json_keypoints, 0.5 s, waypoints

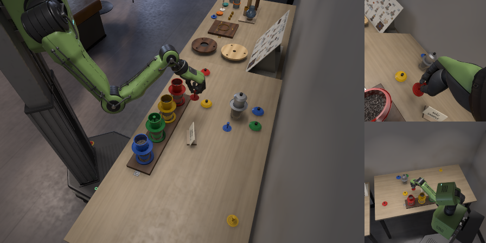R 547 -246 167, 1 0 -100, 95 -32 1, 3, tips 14 37 124, 24 53 126, 6 57 125, -10 42 57. Base. Camera 239 -972 900, 21 60 -77, 95 -33 0
{"arm": {"points": [546.0, -245.8, 287.3, 536.0, -242.3, 167.2, 557.7, -249.7, 167.4], "thumb": [14.1, 37.0, 124.1], "index": [23.9, 53.2, 125.7], "middle": [5.5, 56.6, 125.2], "ring": [-9.8, 42.3, 56.6]}, "base": [0.0, 0.0, 0.000]}

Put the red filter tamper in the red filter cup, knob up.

{"arm": {"points": [506.6, -165.6, 328.2, 497.2, -165.1, 208.2, 517.2, -166.0, 208.3], "thumb": [15.0, 45.0, 121.6], "index": [23.1, 48.9, 123.9], "middle": [6.0, 53.1, 123.9], "ring": [-9.8, 42.4, 56.6]}}
